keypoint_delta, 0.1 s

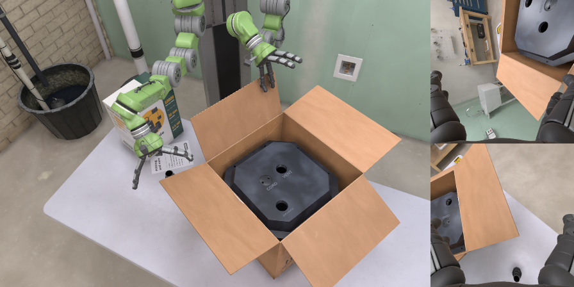R -249 893 600, 36 79 -50, -92 21 -33, 126, tips 18 -101 127, 18 102 129, -18 102 128, -18 -101 129. L 171 784 904, 57 53 -62, -37 84 39, 126, tips 18 100 127, 18 -101 129, -18 -101 129, -18 100 131. Camera 1387, -7 78 63, 100 9 0

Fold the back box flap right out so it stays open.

R499501500500499500500499500t500499499i500500499m500500500r500499499 L480547531504498501503497502t500501499i500499499m500499499r500503496
